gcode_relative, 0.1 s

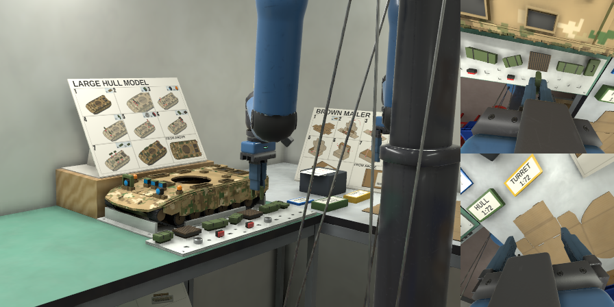R 273 -452 154, 0 0 -100, -26 -97 0, 94. L 387 -15 97, 0 -1 -100, 14 -99 1, 11. Base. Camera -776 1048 444, 76 -63 -16, -63 -77 3

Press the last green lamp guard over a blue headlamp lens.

T2 G91 G1 X7.6 Y22.5 Z7.5 A0.0 B0.0 C0.0 S0.0
